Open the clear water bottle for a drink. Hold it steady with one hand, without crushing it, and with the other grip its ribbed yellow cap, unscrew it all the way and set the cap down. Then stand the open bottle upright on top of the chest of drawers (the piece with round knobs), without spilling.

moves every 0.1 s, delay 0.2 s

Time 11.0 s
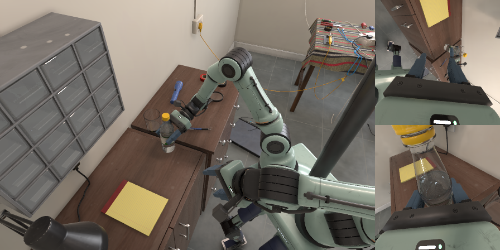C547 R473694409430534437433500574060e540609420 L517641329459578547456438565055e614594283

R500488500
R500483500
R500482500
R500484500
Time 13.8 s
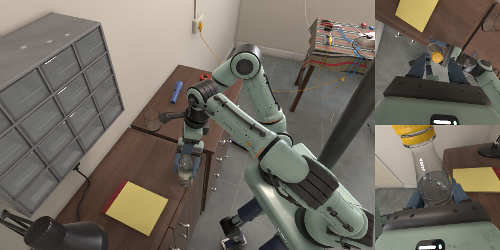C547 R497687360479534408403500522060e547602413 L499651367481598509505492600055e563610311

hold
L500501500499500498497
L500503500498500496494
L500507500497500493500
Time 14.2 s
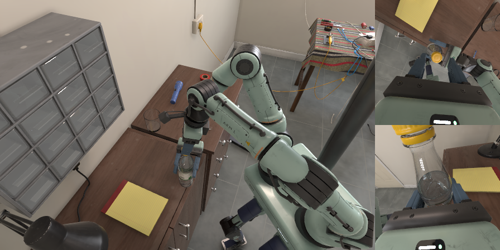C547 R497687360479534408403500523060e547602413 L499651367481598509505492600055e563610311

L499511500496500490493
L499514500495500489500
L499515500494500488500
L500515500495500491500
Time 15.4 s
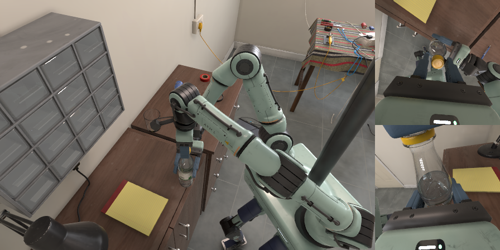C547 R497687360479534408403500523060e547602413 L498659367500600500505500600042e555619322

L501500500500500500493
L500500500
L500500500500500500493
hold
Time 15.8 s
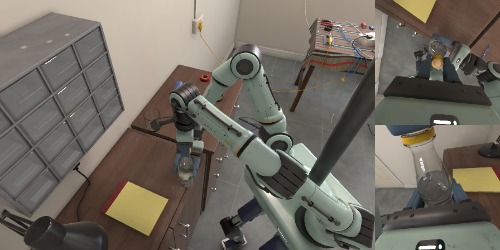C547 R497687360479534408403500523060e547602413 L498659367500600500505500600031e555619322

hold
hold
L500500500500495500500
L500500499500489500500
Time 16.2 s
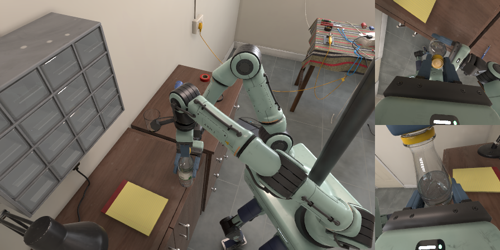C547 R497687360479534408403500523060e547602413 L498659367500600500505500600030e555619322

L500500499500480500500
L499500500500471500500
R499499500500503500500 L500500500500461500500
R499499501500504500500 L500500500500452501500
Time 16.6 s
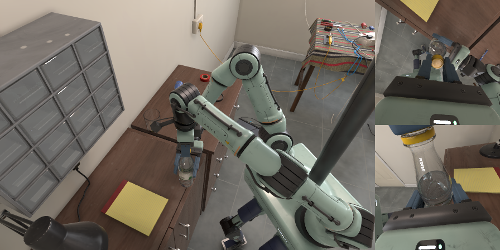C547 R497687360481534408402500520060e546602413 L498659367500600500494500600030e555619322

L500500500500443501500
L500499500500436501500
L500499500500432500500
L500499500500431500500
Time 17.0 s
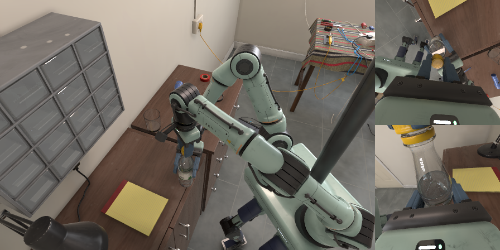C547 R497687360478534409403499523060e547602413 L498659367500600500444500583030e556618322

L499500500500430500500
L500499500500430501500
L499500500499430501500
L499500500499430501500
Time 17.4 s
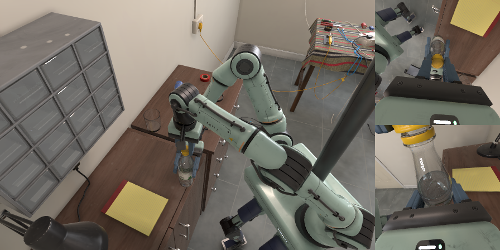C547 R497687360478534409403500524060e547602413 L499659367501600500402501520030e557617324

L499500500499430501500
L499500500500429501500
L499500500499429501500
L499500500499429501500
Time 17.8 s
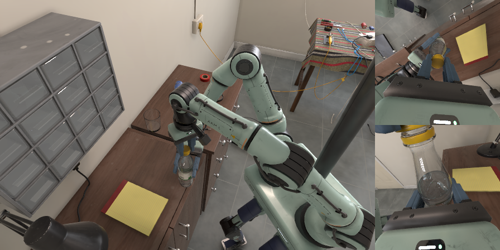C547 R497687360478534408403500524060e547602413 L499659367501600500423501437030e559615326

L499500500499430501500
R501500500 L498500500499430501500
L498500499499430501500
L498500499499430501500
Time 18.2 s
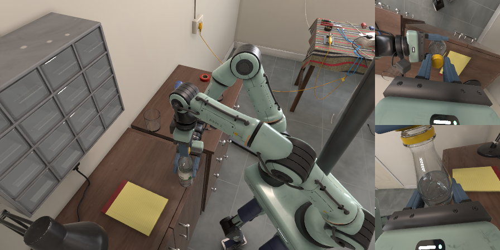C547 R497687360478534408403501524060e547602413 L499659368501600500481501402030e560614328

L499500499499430501500
L499500499499430501500
L499499499499430500500
L499500499499430500500
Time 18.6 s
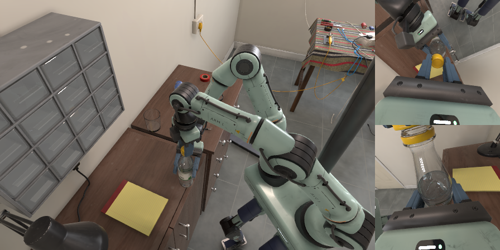C547 R497687360478534409403501524060e547602413 L499659368501600501556500417030e562614330

L499500499499430500500
L500500499499429500500
L500500499499429500500
L500500499499431500500
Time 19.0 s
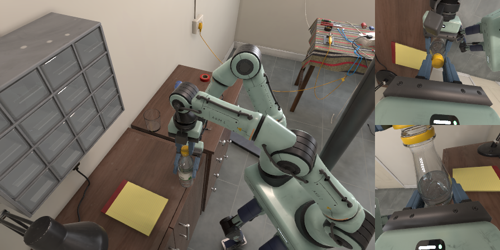C547 R497687360478534409403501524060e547602413 L498659368500600501598500481030e563613332

L500499499500441500500
L500499500500454500500
L500498500500471500500
L500497500
